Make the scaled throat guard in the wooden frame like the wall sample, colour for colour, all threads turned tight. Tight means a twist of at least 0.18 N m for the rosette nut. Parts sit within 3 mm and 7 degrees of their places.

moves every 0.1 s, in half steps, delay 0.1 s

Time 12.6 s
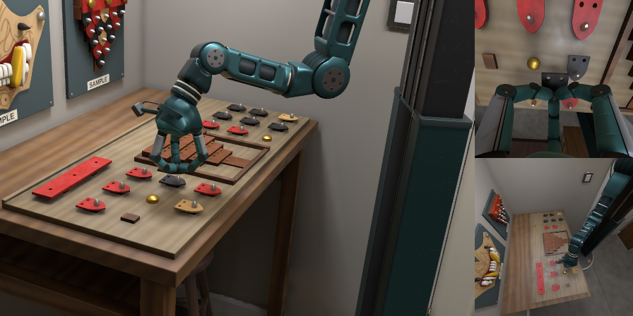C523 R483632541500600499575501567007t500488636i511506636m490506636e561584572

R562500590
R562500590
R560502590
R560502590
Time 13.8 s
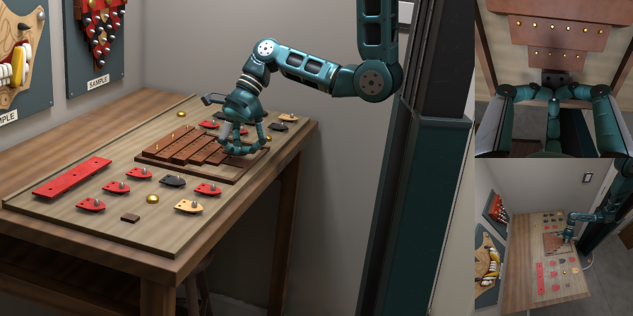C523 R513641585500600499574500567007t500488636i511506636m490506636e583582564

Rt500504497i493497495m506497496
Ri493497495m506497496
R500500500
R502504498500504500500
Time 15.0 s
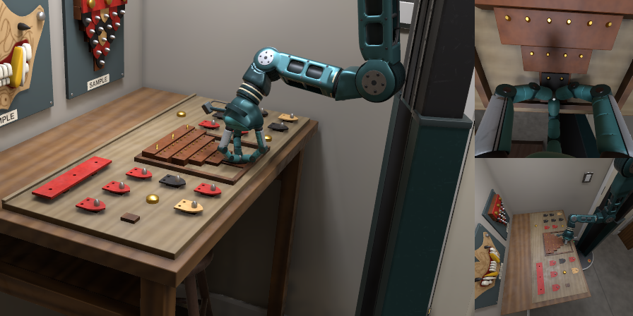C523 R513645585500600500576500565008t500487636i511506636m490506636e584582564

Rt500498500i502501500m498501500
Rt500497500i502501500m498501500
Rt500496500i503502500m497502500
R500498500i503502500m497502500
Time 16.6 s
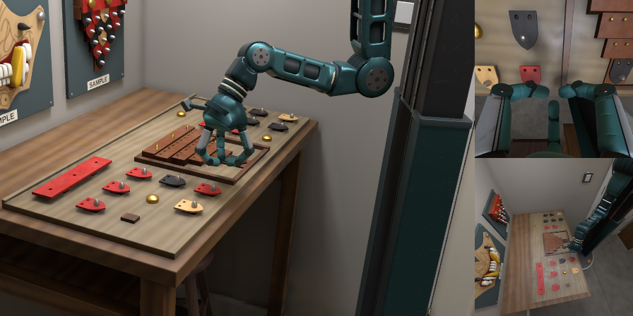C523 R501634547500600500579500561018t500483637i515509637m485509637e578584577

R487518456
R493518475
R496510489
hold
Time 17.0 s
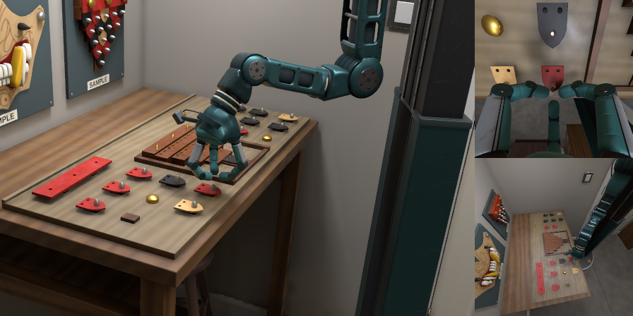C523 R499637540500600500580500561018t500483637i515509637m485509637e574584576

hold
R498512502
R496524501500502500500
R498528500
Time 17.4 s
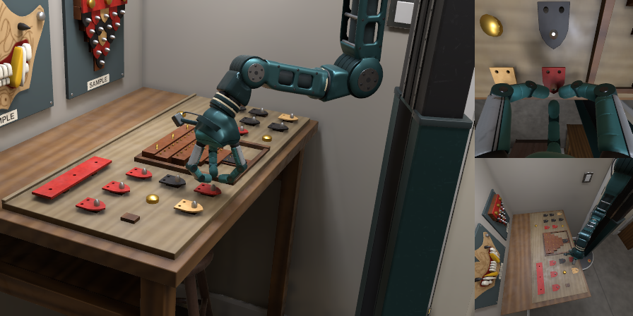C523 R499639541500600500580500560018t500483637i515509637m485509637e574584576

R500526500500500500500
R500520500
R500512500
R500506500
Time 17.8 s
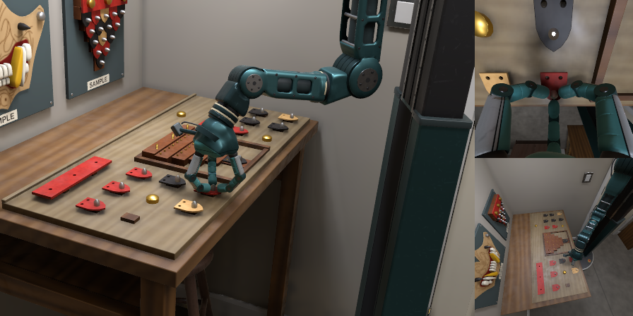C523 R498644541500600500580500560018t500483637i515509637m485509637e574584576

hold
Rt500499500
Rt500505500i496497500m504497500
hold
Ri496498500m504497500
Ri496497500m504497500
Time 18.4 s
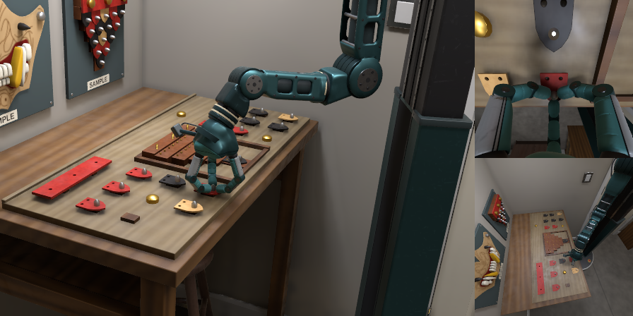C523 R498644541500600500580500560010t500487637i512507637m488507637e574584576

Rt500500499i499500500m501500500
Rt500503498i496498497m504498497
Rt500506496i492495494m507496494
Rt500508495i490494492m510494492
R500494500
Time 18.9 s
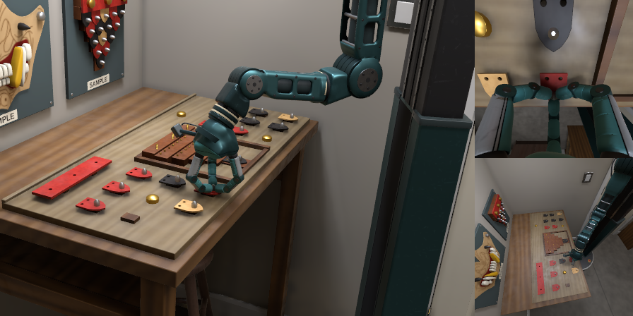C523 R499644541500600500580500560007t500488636i510506636m490506636e574584576

R500482502m509495493
R500468510t500506496
R502456522
R505454546
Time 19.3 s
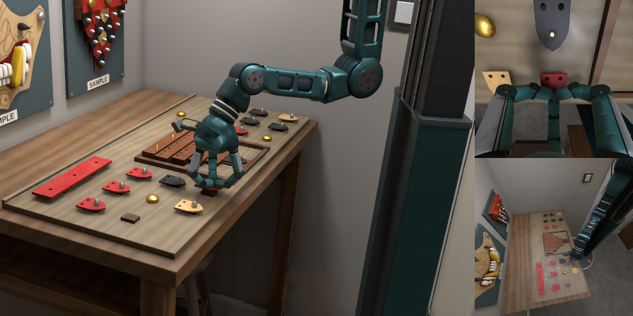C523 R499639542500600500580500560007t500488636i510506636m490506636e575584576

R508462572
R510474592
R512488602
R510500602
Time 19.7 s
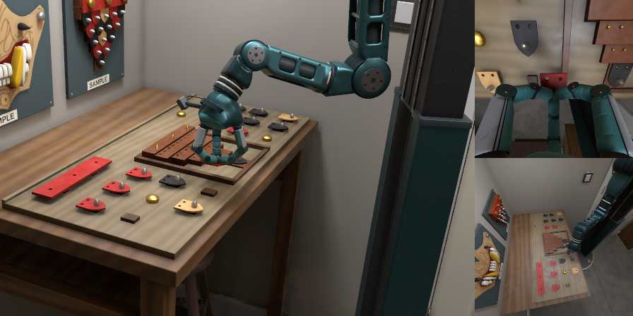C523 R500632559500600499580501560007t500488636i510506636m490506636e580583574

R510510602
R509520590
R506530572
R503536546
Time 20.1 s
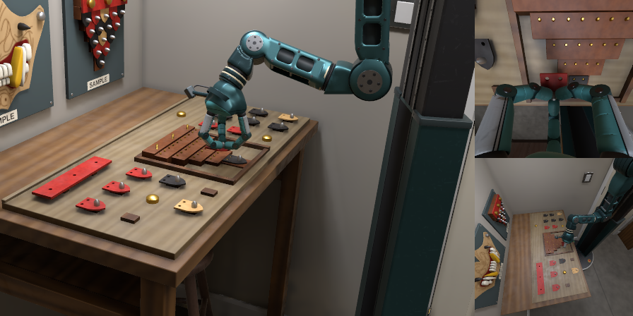C523 R503635579500600499580501560007t500488636i510506636m490506636e579584569

R502536522
R501526506
hold
hold
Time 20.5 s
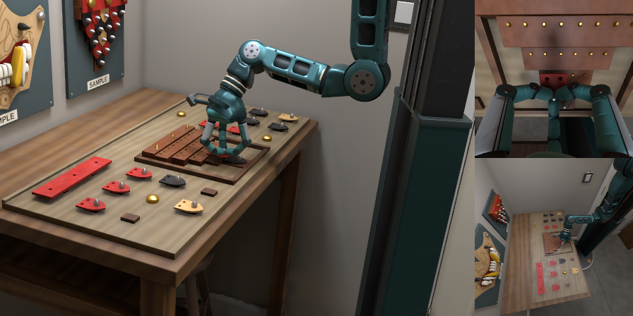C523 R503641583500600499580500560007t500488636i510506636m490506636e578584569

hold
R500504500
R500510500
R502512498
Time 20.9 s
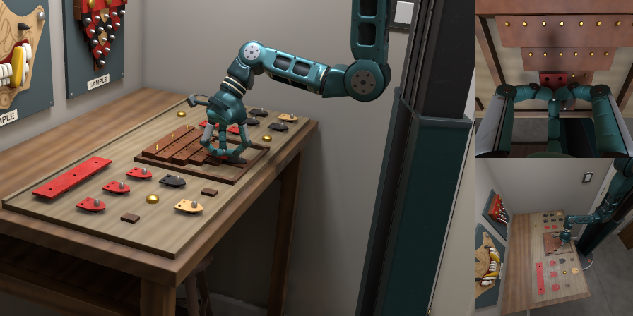C523 R503642583500600500580500560007t500488636i510506636m490506636e578584569

R502510498t500504497i493495495m507496495
R500508500t500502499i497498498m502498498
R500506500t500499500i501500500m499500500
Rt500499500i501501500m499501500
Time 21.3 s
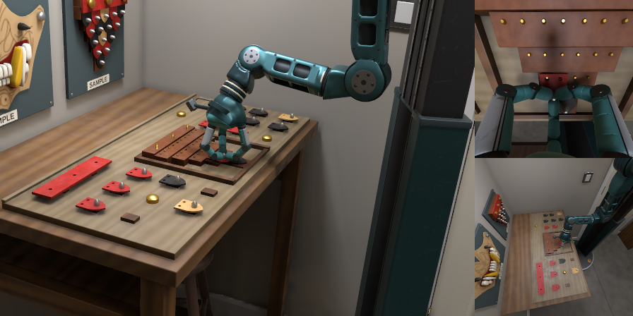C523 R503644583500600500580500560008t500488636i511506636m490506636e578584569

Rt500498500i502501500m498501500
Rt500497500i502501500m498501500
Rt500496500i503502500m497502500
Ri503502500m497502500
R500498500t500497500i503502501
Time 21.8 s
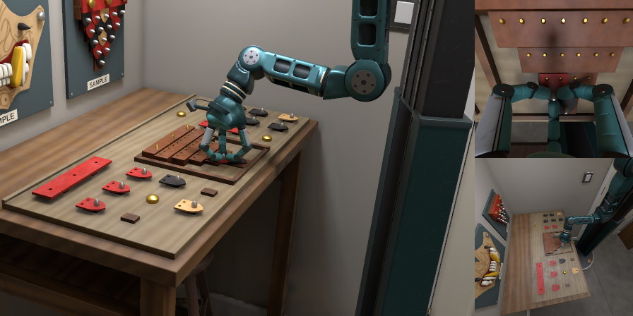C523 R503644583500600500580500560014t500484635i513508635m487508636e578584569

R500488500m498501500
R498474498t500499500
R488460488t500501500
R475454474t500501501m500500501
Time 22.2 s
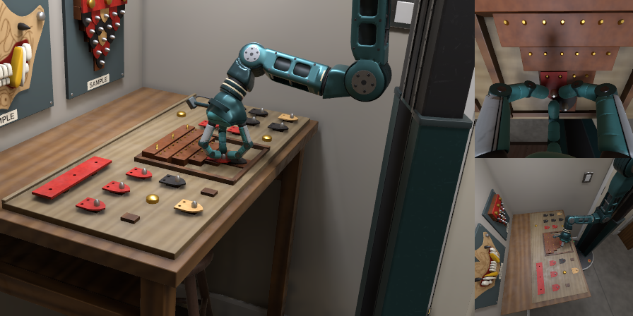C523 R503640583500600500580500560019t500482635i516509636m485509636e578584569

R456462454
R441474436500498500500
R435488427
R432496424
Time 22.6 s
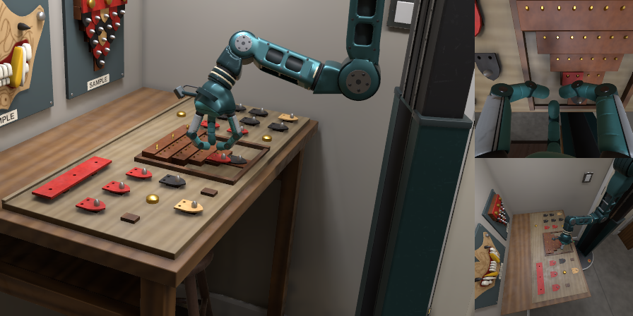C523 R493633572500600500579500561019t500483636i516509636m485509637e570584573

R430500424
R430500424498498500500
R432500424
R432498424
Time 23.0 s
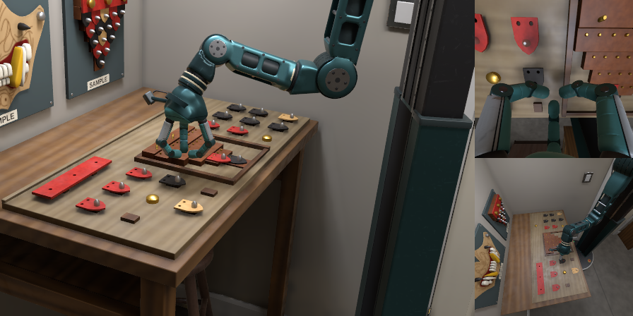C523 R478633555501600500579499561019t500483636i516509636m485509637e554584572

R432498426
R431500426498498502500
R430500424
R432500424500498500500
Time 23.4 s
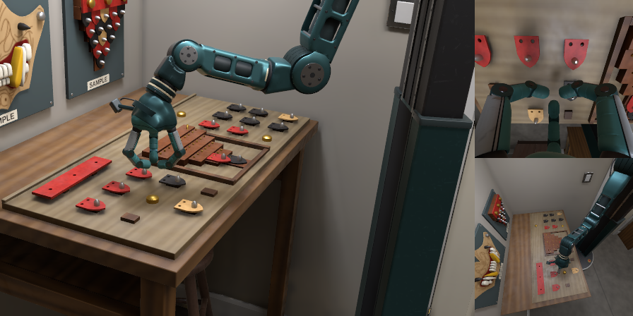C523 R463633538500600500578500562019t500483636i516509636m485509637e538579565

R432500426
R435502429
R445508437498498502500
R456512452
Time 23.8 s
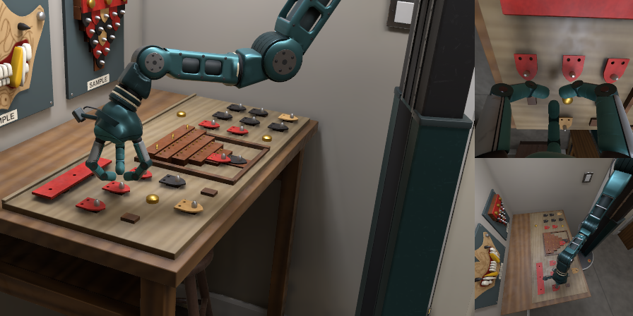C523 R448633522501600500578499563019t500483636i516509636m485509637e521569556

R469516467
R482518481
R495512493
hold
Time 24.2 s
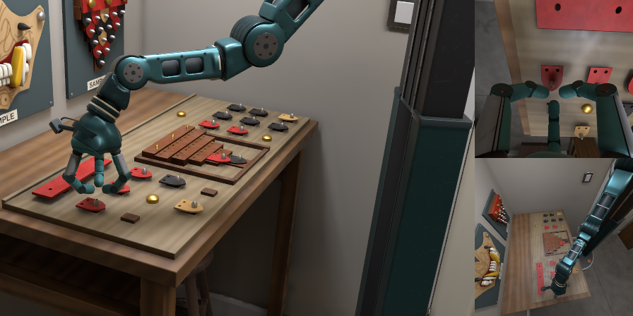C523 R442637516501600500577499563019t500483636i516509636m485509637e515564552

hold
R500500500
hold
R498506500
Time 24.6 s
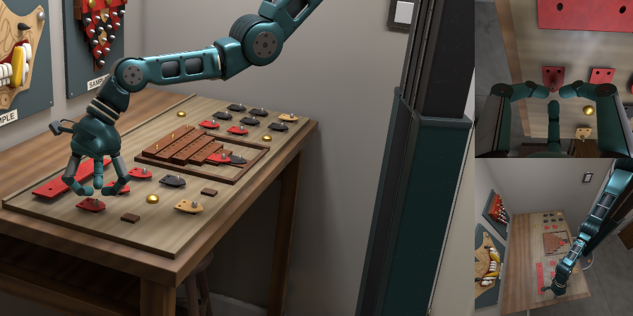C523 R442637516500600500577500563019t500483636i516509636m485509637e515564552

R498518498
R498526498
R500528498
R500522500
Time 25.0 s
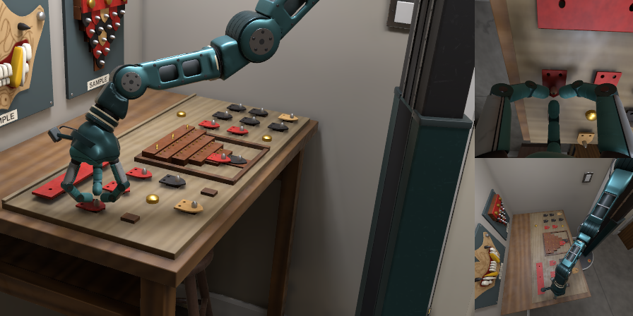C523 R442642516500600500577500563019t500483636i516509636m485509637e513561551

R500516500
R500510500
hold
Rt500499500
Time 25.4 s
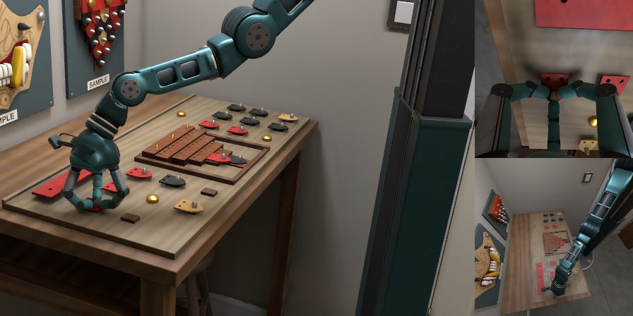C523 R442644516500600500577500563018t500483636i516509636m485509636e511560550

Rt500502500i498499500m502499500
Rt500505500i496498500m504498500
Rm504498500
Rt500504500i496498500m504498500
Ri496498500m504498500
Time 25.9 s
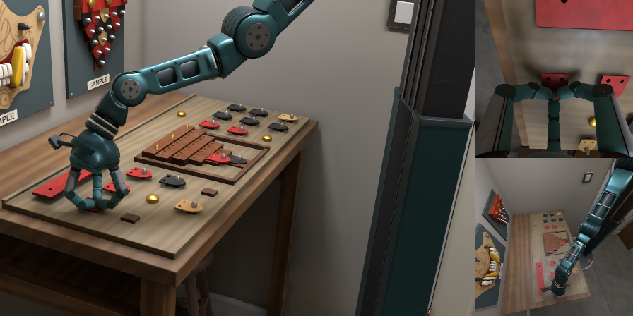C523 R442644515500600500577500563009t500488637i512507637m489506637e511560550

Rt500500499i499499499m501499499
Rt500503497i495497496m505497496
Rt500506495i492495493m508495493
R500498500t500507495i491495493m509495493
R500488500t500506496
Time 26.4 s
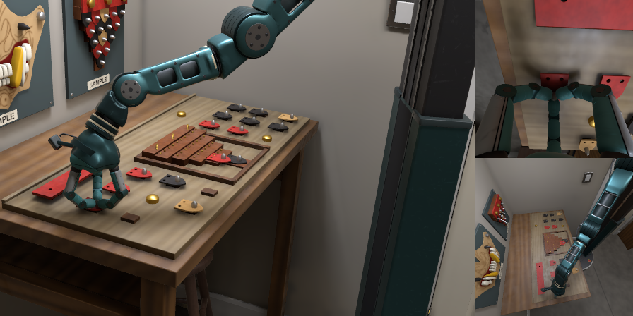C523 R442644516500600500577500563007t500489635i511506635m490506635e511560550

R502476502
R511462512
R522452528
R540456549
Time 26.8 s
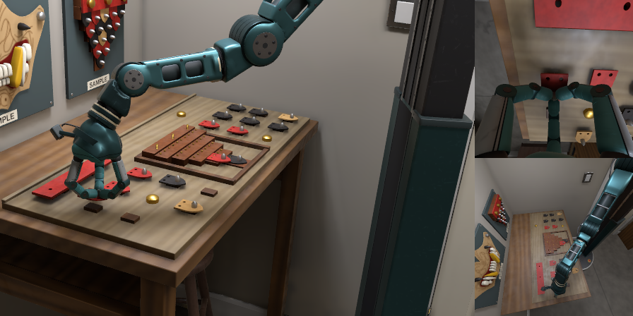C523 R444636518500600500577500563007t500489635i511506635m490506635e518567554

R556468567
R566484577
R569494580
R569500582
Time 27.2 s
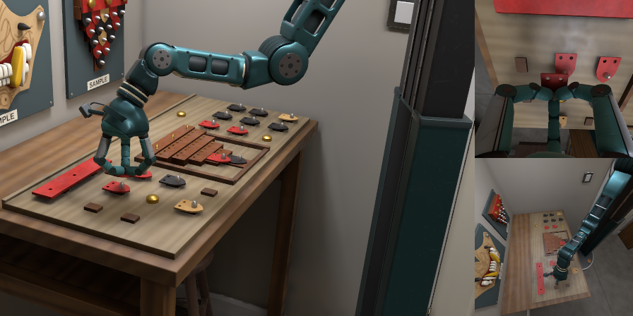C523 R457632534500600499577501563007t500489635i511506635m490506635e535578564

R567502583
R567502583
R569500580
R569500580
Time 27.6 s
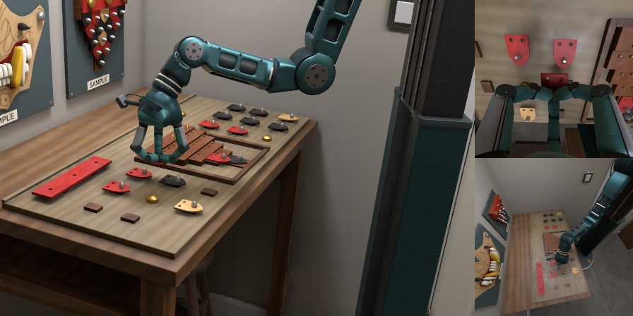C523 R472632552500600499577501563007t500489635i511506635m490506635e551583571

R567502581
R567502581
R569502580
R568500578502498498500
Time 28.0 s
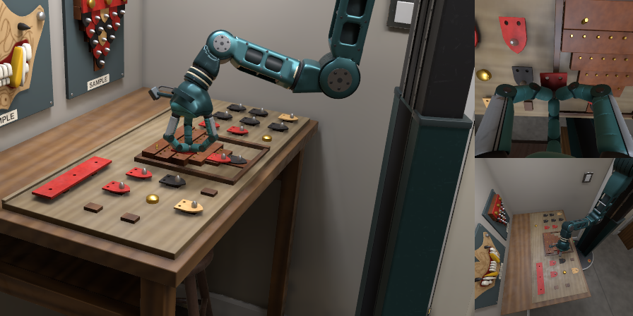C523 R487632569500600499577501563007t500489635i511506635m490506635e566584573

R566502579
R564506579
R564512577
R553524563
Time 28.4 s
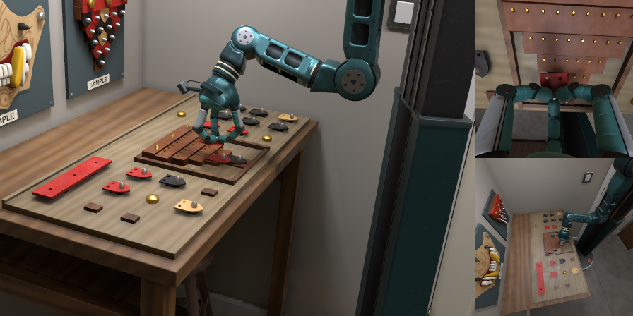C523 R502633586500600499577501564007t500489635i511506635m490506635e574584570

R540536547
R521538526
R506532509
R500518502
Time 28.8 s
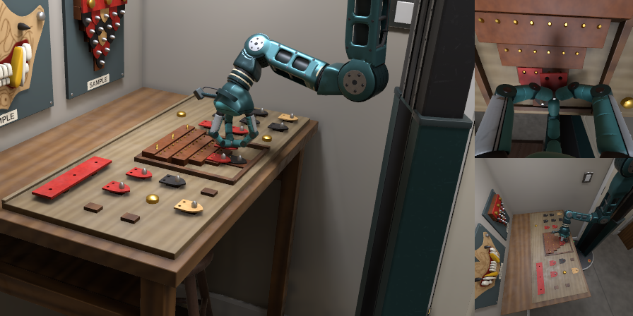C523 R507640593501600499577500564007t500489635i511506635m490506635e575584567

R498506500
hold
hold
R502504500500508500500
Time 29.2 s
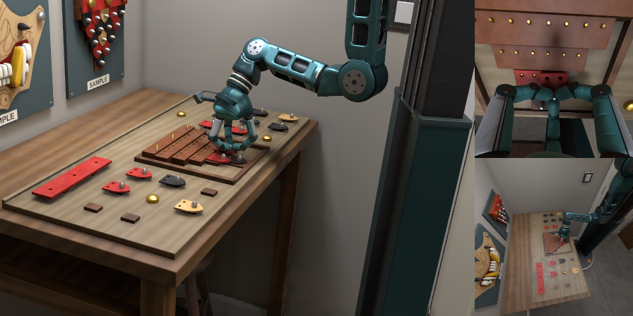C523 R507641593501600500577500564007t500489635i511506635m490506635e575584568

R502508498500514502500
R500510498
R500510500500502500500t500504498i494495496m506496496
R500508500t500501499i498498498m502498498
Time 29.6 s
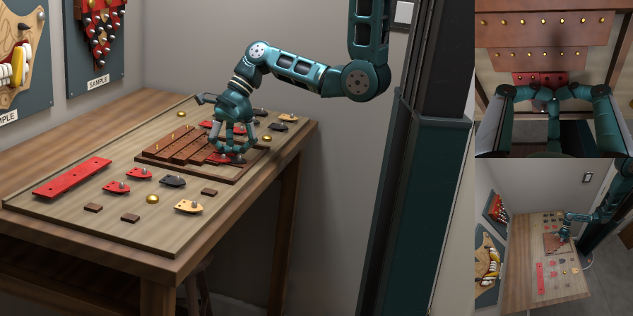C523 R507643593500600500581500559007t500488635i511506635m490506635e577584567

R500506500t500499500i501500500m499500500
Ri501501500m499501500
Rt500498500i502501500m498501500
Rt500497500i502501500m497501500
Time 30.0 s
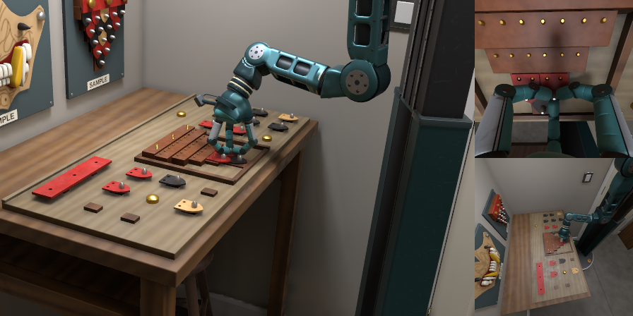C523 R507644593500600500581500559010t500487635i512507635m489506635e577584567

Rt500497500i503502500m497502500
R500498500
R500486500i501501500
R503470504500502500500t500499501i500500501m499500501
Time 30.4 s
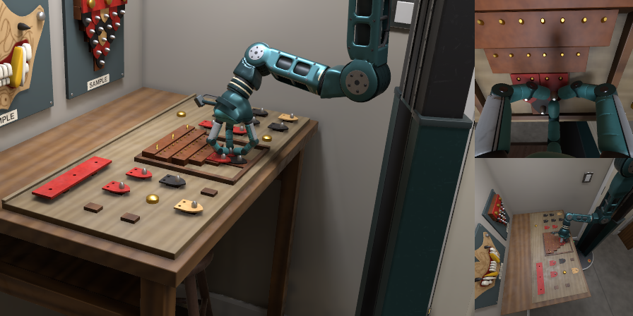C523 R507643593500600500581500559016t500484635i515508635m486508635e577584567

R512458518t500499501i500500501
R526452540500504500500t500499501m499501501
R541462563500508500500
R555480583500510500500
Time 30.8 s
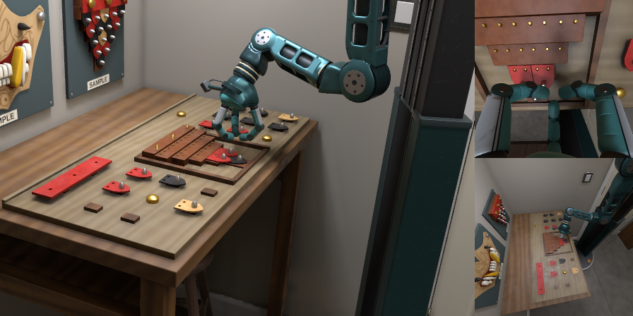C523 R513634601500600500583501556017t500483636i515509636m485509636e575584565

R561492592500510498500t500499500
R561498594500512498500
R561500594502512498500
R563502594502510498500
